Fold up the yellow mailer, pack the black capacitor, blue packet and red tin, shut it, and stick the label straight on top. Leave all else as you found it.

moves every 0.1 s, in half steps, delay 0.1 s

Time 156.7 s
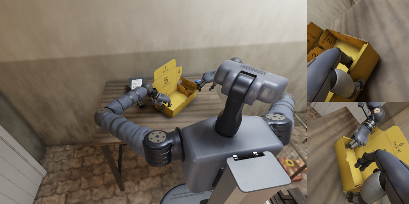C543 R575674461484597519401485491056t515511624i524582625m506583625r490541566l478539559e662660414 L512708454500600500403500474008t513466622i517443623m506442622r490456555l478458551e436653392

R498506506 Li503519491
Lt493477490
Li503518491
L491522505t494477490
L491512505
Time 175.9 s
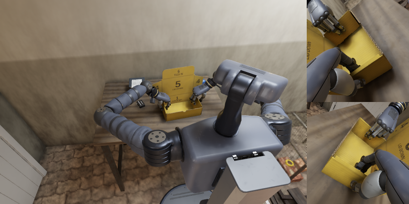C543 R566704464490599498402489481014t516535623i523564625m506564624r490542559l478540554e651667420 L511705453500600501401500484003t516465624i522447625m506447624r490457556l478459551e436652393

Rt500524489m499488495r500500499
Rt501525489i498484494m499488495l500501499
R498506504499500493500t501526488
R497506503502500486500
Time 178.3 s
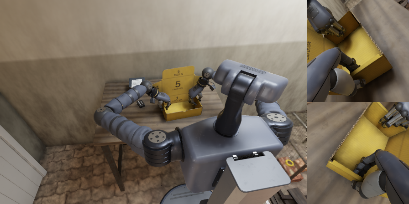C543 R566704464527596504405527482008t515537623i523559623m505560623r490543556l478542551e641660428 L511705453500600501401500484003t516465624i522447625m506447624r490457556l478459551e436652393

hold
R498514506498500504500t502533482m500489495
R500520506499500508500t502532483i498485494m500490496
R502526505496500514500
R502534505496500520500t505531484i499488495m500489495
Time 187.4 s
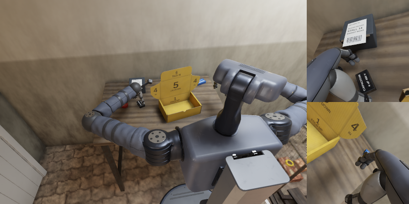C543 R600678463496600505446494584070t515504624i524589625m506589625r490540566l478539559e681648395 L471700475522597511545500411081t515502624i524406625m506405626r490460566l479461560e426647380

L493536497511498479500t500495501i500503501m500502500l500500499
L493540497509498484500t500497500i500503500m500503500l499500500
L496540498504500491500i500502500m500501500l500499500
L500534500t500494500i500503500m500503500r500500498l500499499
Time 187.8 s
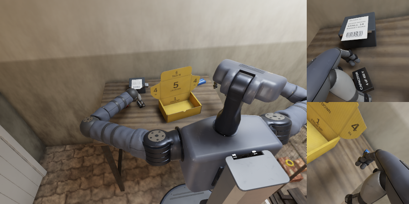C543 R600678463496600505446494584070t515504624i524589625m506589625r490540566l478539559e681648395 L470707475533593518546500411076t515499625i524408626m506407626r490460566l479461559e425651376

L502520501500500500500t500501500i500501500m500501500r500501500l501500500
Lt500501500i500499500r500500501
hold
Lt500498500i500504500m500504500
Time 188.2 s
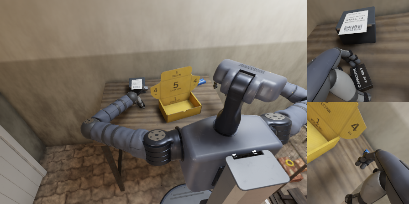C543 R600678463496600505446494584070t515504624i524589625m506589625r490540566l478539559e681648395 L470711475534592518546500411074t515498625i524409626m506408626r490460566l479461559e425653376

L500502500t500497500i500504500m500505500
Li500504500
Lt500497500i500504500m500505500
Lt500497500i500504500m500505500
Li500504500m500505500
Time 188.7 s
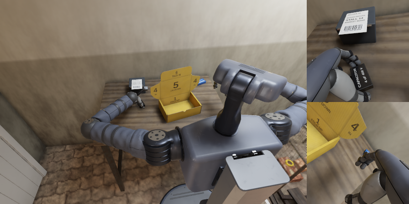C543 R600678463496600505446494584070t515504624i524589625m506589625r490540566l478539559e681648395 L470711475534592518546500411065t515495625i524415626m506414625r490460566l479461559e425653376

Lt500497500i500505500m500505500
Lt500497500i500505500m500505500
Lt500497500i500505500m500505500
Lt500497500i500505500m500505500
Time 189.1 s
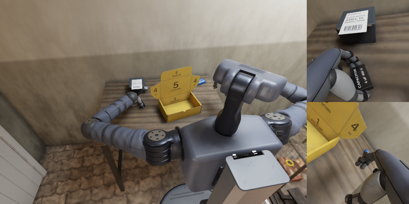C543 R600678463496600505446494584070t515504624i524589625m506589625r490540566l478539559e681648395 L470711475534592518546500411056t515491625i524421626m507419625r490460566l479461559e425653376

Lt500501500i500500499m500505500
Li500499500m500505500
Lt500496500i500502500m499501500r500500499
Lt500490499i500505500m499502499r500500497l500500498
Lt501486499i499507499m499504499
Lt501488499r500500497l501500497
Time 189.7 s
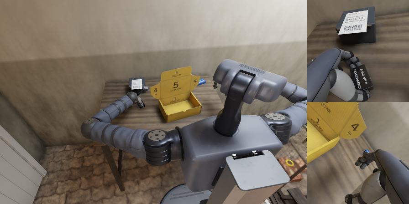C543 R600678463496600505446494584070t515504624i524589625m506589625r490540566l478539559e681648395 L471711475534592518546500411054t515490624i524422625m506421625r490460564l479461558e425653376

Lt501488499i499508499m500507499r500500497
Lr500500497l501499497
Lr500500497
R499500502 L500494500
R497502516500502500500 L501464498i500507499r500500497l500500498
R495504533 L501430498
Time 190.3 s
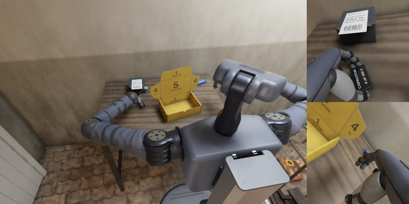C543 R600679463496600505446494584070t515504624i524589625m506589625r490540566l478539559e680649396 L470711475534592518546500411053t515491624i523423625m506422625r491460560l479460554e425652375

R491506546498504499500e479506535 L507406490e490462492
R489506556 L517404475500502500500r499499498l500499498e488460486
R490506561500504500500 L535430448500504500500e485470474
R490508561500504500500 L548462423500506500500
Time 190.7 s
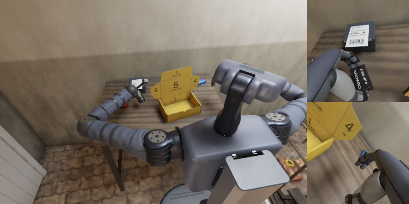C543 R599679472497600504448495585070t515504624i524589625m506589625r490540566l478539559e676650402 L472694472534592518546500411053t515491624i524423625m507422625r490460558l479460552e423646373

R490508561500504500500 L557486407498506499500r500498499l500499499
R489506563503504499500 L561496406500506500500
R489506563503506499500 L568502411500506500500
R489508563 L576502422498508499500
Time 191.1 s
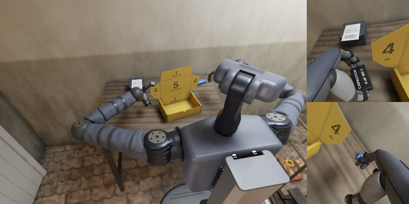C543 R596681485497600504450495586070t515504624i524589625m506589625r490540566l478539559e669652411 L483689455535592517543500410053t515491624i524423625m507422625r490458556l478458551e420644366

R489508563500504500500 L593500450498508499500e516506544
R489508563500504500500 L604500479498508499500e534510579
R490508565500504500500 L608500511500506500500e553512605
R491510563500504500500 L609502531500506500500
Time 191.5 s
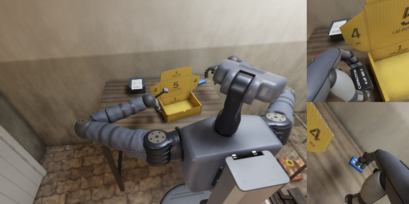C543 R594683498497600504453495588070t515504624i524589625m506589625r490540566l478539559e660653418 L502689443536592515538500408053t515491624i524423625m507422625r490457556l478458551e423646374

R489508563502504501500 L608500537
R489506563503506499500 L606498538498504499500
R488506560 L606500538500506500500e585504586
R488506560500504500500 L606500538501506498500
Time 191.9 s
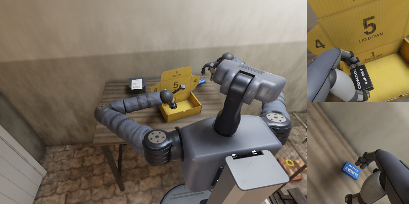C543 R592685512497600504456495589070t515504624i524589625m506589625r490540566l478539559e650654425 L525689450536592513535500406053t515491624i524423625m507422625r490457556l478458551e439649397

R489506563500504500500 L606500538501504498500
R490510561500504500500 L600504536500504500500
R489518556503504499500 L581528534502504501500e577516539
R491530548503504499500 L556556528e554526521
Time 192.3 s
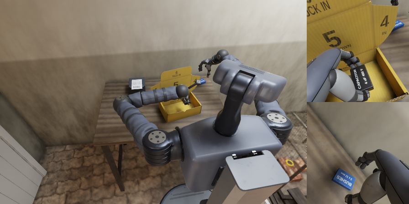C543 R589687527497600503458496591070t515504624i524589625m506589625r490540566l478539559e633651433 L550690459537592511531499405053t515491624i524423625m507422625r490457556l478458551e462652413

R494544530 L527580518501502498500e529542504
R496554514 L505588509e509546493
R500552504 L497572503
R500540500 L498546499t501490500i499505500m500504499
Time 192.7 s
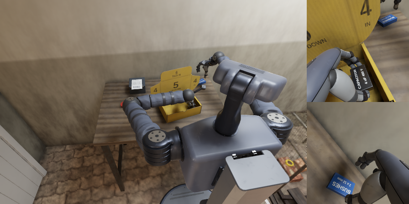C543 R588695533498600504459496591070t515504624i524589625m506589625r490540566l478539559e627653434 L555705463537592511530499405053t515491624i524423625m507422625r490457556l478458551e466658413

R501522498 L498522499t500497500i500502500m500501500
Lt500501500i500499500m500499500
R500500500 Lt500502500i500498500m500498500
Lt500503500i500496500m500496500
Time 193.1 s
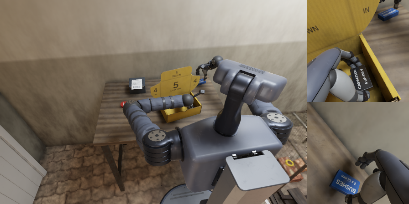C543 R588701533498600504459495591070t515504624i524589625m506589625r490540566l478539559e626655434 L555711463537592512530500405056t515493624i524422625m507422625r490457556l478458551e466662412

Lt500504500i500496500m500495500
Lt500506500i500490500m500488500r500500503l500502504
Lt500502500i500492500m499487500r500501504l500501503
L500502500t500499500m499488500r500502507l501502506
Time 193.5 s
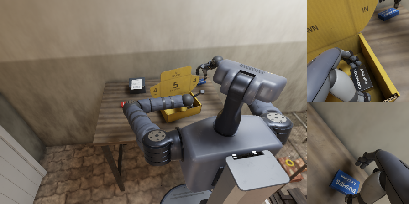C543 R588701533498600504460495591070t515504624i524589625m506589625r490540566l478539559e626655434 L555711463537592511530500405069t515498624i524414626m507414625r490458558l478459552e466662412

Lr500501504l500501503
Lm499495501r500500504
Lr500500502l500500502
Lm499499501r500500502
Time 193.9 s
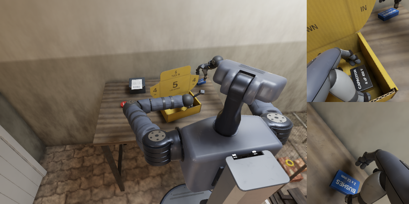C543 R588701533498600504460495591070t515504624i524589625m506589625r490540566l478539559e626655434 L555711463537592512530500405072t515496624i524411625m506406625r490459563l478461556e466662412

Lm500501501r500500502
Lm500502501l501500502
R500502500 L500498500m500503501r500501501
R500516500 L500478500
R500530500t500502500i500499500 L499452502m499504500
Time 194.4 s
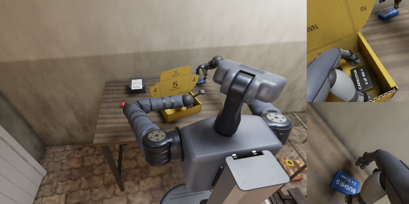C543 R588701533498600504460495591070t515504624i524589625m506589625r490540566l478539559e626656434 L555710463537592512530500405072t515496624i524411625m506407626r490460566l479461559e466661412

R500536500t500506500i500497500m500497500r500500499 L497426501m500502499e496458509
R500536500500502500500t500503500r500501500 L497416497m500502499e492448510
R499536497t500504500 L495416491
R498530499t500499500r500500501 L496426490
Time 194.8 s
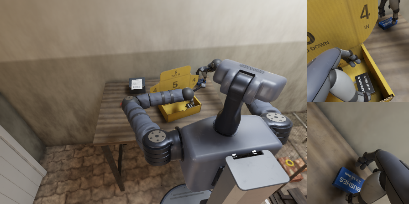C543 R588708533498600504460495592064t515508624i524587625m506587625r490540566l478539559e624658434 L554697463537592511530500405070t515496624i524411625m506410625r490460566l479461560e465654414

R500516500 L499456493
R500506500 L499484497
hold
Rt500504500i500496500m500496500
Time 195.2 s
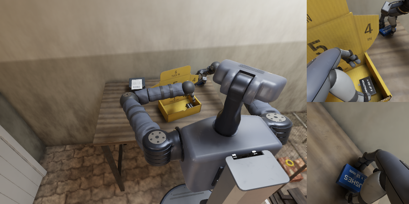C543 R588712533498600504460495592064t515508624i524586625m506586625r490540566l478539559e623660433 L554687461537592511530500405070t515496624i524411625m506411625r490460566l479461560e464649414

Rt500505500i500495500m500495500
Ri500495500m500495500
Rt500505500i500495500m500495500
Rt500504500i500495500m500495500
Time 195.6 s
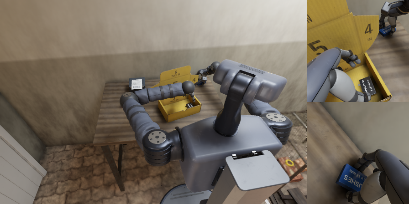C543 R588712533498600504460495592055t515512624i524581625m506581625r490540566l478539559e623660433 L554687461537592511530500405070t515496624i524411625m506411625r490460566l479461560e464649414

Rt500504500i500495500m500495500
Rt500504500i500495500m500495500
Rt500504500i500495500m500495500
Rt500504500i500495500m500495500
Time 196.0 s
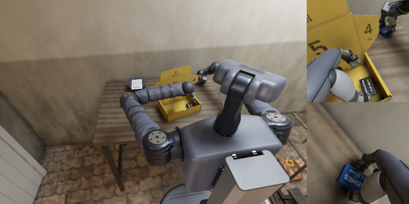C543 R588712533498600504460495592045t515515624i524575625m506575625r490540566l478539559e623660433 L554687461537592511530500405070t515496624i524411625m506411625r490460566l479461560e464649414

Rt500502500i500499500m500499500
Rt500506499i500498499m500498499r500500498
Rt501511498i500497499m500497498r500500497l501500497
Rt501512498i499495499m500495498r500500497
Rt501512498i499494499m500494498r500500497
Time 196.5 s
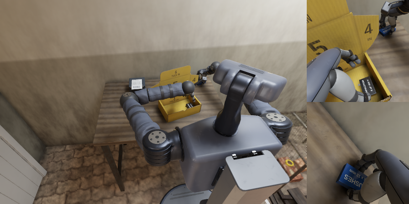C543 R588712533498600504460495592042t515516624i524574625m506574625r490540565l479539558e623660433 L554687461537592511530500405070t515496624i524411625m506411625r490460566l479461560e464649414

Ri499493499m500494499r500500497l501501497
Rr500500497
Rr500500497
R500494500r500501497l500500498 L496500498t500503500i500496500m500496500
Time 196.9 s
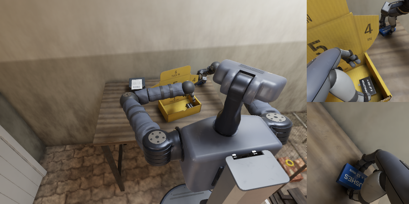C543 R588712533498600504460495592041t515517624i523573625m507574625r490540561l479540554e623660433 L554687461537592511530500405070t515496624i524411625m506411625r490460566l479461560e464649414

R500466500 L476498490501502503500
R501432498e523468503 L453498482500504506500
R499406487500496500500t500512499r500501498l500501499 L431496473499504508500
R500402470500490500500 L420494468499506508500e430484460
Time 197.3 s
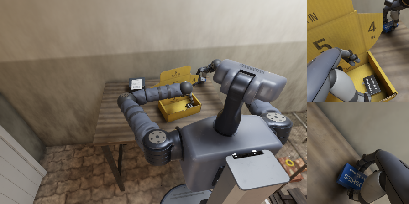C543 R588705533498600504460495592041t515517624i523573625m507573625r490541558l479540553e626657434 L549687460535593511528500404076t515498624i524407625m506407625r490460566l479461560e460649412

R501428440500480500500 L418494468499506508500e424480453
R505460411499470502500i500494499r499501499l500501499 L418496468498506510500
R508486393499464502500 L421498467498506510500
R508494388499462502500 L420496468498508510500
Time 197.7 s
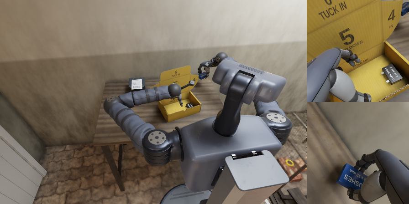C543 R588690521498600504448495585041t515517625i524573625m507573625r490542557l478541552e641654430 L531686453530595509524501403076t515499624i524407625m506407625r490460566l479461560e445646403

R504500387498462499500e577510450 L418496468499508508500
R502500388498464499500e569506451 L416494467499506508500
R502502388497462501500e562504450 L416496469496506509500
R498500391497462501500e554502453 L418496474498506510500
